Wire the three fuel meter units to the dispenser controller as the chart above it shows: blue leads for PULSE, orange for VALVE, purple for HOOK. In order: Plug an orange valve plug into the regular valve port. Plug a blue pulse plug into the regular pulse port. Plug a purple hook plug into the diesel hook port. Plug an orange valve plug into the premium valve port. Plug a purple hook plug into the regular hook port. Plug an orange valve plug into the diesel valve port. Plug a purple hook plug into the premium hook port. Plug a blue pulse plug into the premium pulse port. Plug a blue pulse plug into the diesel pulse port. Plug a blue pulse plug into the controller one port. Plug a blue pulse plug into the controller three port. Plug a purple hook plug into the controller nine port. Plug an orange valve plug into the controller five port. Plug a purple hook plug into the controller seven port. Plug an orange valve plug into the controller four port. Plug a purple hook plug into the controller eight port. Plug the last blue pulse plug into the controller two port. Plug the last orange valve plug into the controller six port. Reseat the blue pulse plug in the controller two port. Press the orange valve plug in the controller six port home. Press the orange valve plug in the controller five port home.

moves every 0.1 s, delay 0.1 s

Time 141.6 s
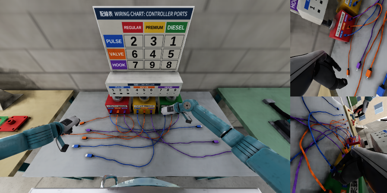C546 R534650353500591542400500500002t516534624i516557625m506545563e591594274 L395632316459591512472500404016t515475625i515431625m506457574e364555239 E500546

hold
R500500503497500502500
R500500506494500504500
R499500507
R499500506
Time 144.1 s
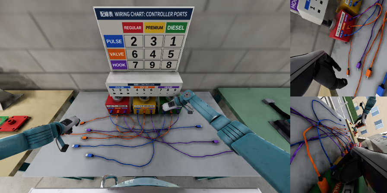C546 R534650360487593534403495476001t521536624i517559626m506545563e580588287 L395632317459591512472500404016t515475625i515431625m506457574e364555240 E500546

R501501508
Rt495526489
Rt497526489i506469485
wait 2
R501501503t498513495i503483494 L497511494500495500500
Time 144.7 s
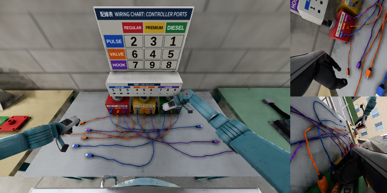C546 R534650360486593534403495475000t522537623i516559626m506545562e580588288 L395632317459591512472500404016t515475625i515431625m506457574e364555240 E500546

R501501499t499500500i500499500 L494523486500490500500
R501501498t500499500i500501500 L493534478500486500500
R501501498t500498500i500501500 L491537474500485500500
Rt500498500i500501499 L493532477500487500500
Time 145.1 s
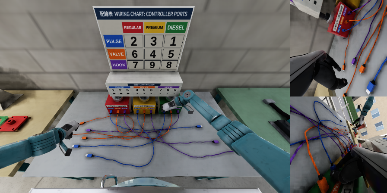C546 R534650359487593535403495475003t522535624i516562627m506545562e581588286 L393642309458591505487500401016t515475625i515431625m506457574e365562236 E500546

R500499497t500498500i500501499 L494523483500491500500
R500489492t497492500i499508499m500499504 L497512491
R500478488500499500500t496492501i499509499 L499504497
R501473486t495493501i499506500m500499508
